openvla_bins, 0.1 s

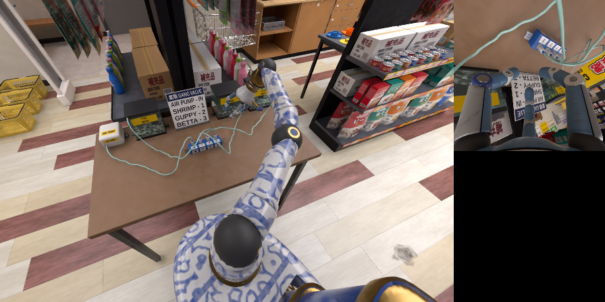R 24 -187 882, -54 57 62, -77 -5 -63, 40, tips 0 -28 147, 24 14 146, -24 14 147. Camera 1518, 0 -64 -77

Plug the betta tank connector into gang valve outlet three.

129 128 128 128 128 128 72 128 128 128 128 128 128 128 128 128
